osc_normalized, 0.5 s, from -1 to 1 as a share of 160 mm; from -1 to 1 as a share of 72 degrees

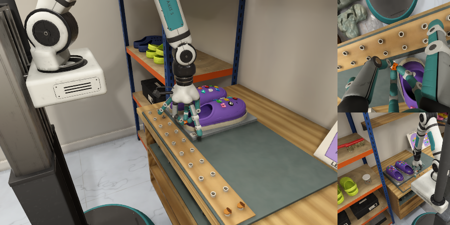R 422 -113 91, 0 0 -100, 95 30 0, 15, tips 0 -15 146, 104 -34 137, 9 13 146, -9 13 146, -103 -34 137. Base. Camera 84 -767 541, 34 80 -49, 91 -41 -5

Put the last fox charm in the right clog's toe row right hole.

[0.693, -0.003, 0.216, 0.030, 0.037, -0.388, 0.99, 0.000, 0.000, 0.000, -0.003, 0.001, -0.003, 0.000, 0.000, 0.000, 0.000, 0.000, 0.000, 0.006, 0.003, 0.009, 0.000, 0.000, 0.000]
